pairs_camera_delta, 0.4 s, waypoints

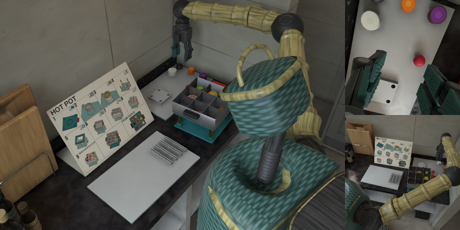R 46 -292 1716, 1 76 65, 80 39 -46, 56. Base. Camera 1121, -1 -74 -67

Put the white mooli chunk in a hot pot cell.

position x=-41 y=-7 z=+109 rotation rx=+1.1 ry=+0.8 rz=+0.6 grip=+3 | base forward=+0 left=+0 turn_left=+0.0
